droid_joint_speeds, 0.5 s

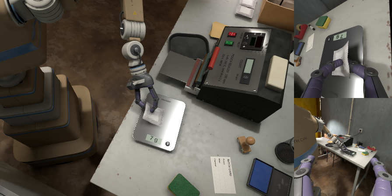R joints 37 45 -14 129 -56 31 160, 294 -83 301, -10 99 -7, 99 10 6, 126, tips 0 -74 146, 0 74 147. L joints 74 117 -119 125 7 -19 129, 297 568 50, 74 16 -65, -29 -79 -53, 1, tips 0 10 146, 0 -7 145. Torso joints 401. Camera 620 460 798, -44 13 -89, 19 98 4

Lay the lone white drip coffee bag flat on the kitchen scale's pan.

[0.00, 0.00, 0.00, 0.00, 0.00, 0.00, 0.00, 0.00, 0.000, 0.000, 0.000, 0.000, 0.000, 0.000, -0.10, -0.09, 0.46, -0.45, -0.64, 0.80, 0.71, 0.80, 0.000, 0.032, 0.007, 0.000, -0.039, 0.008, 0.000]
